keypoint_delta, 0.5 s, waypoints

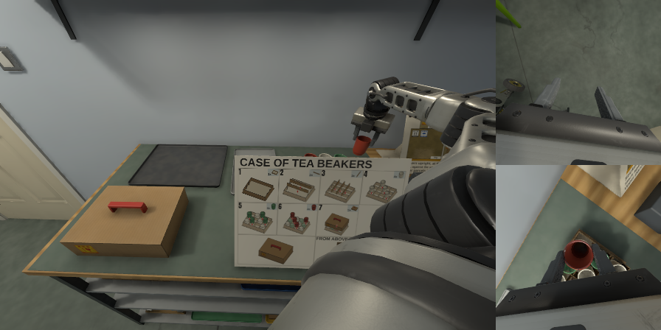R 447 364 596, 22 95 22, 72 -1 -70, 50. L -728 360 -137, -19 91 -36, -89 0 46, 66. Base. Head -41 39. Camera 524, 0 64 77, 100 0 0

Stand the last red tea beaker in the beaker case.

R499513497508500497497501498 L500500500500500500500500500 E500500
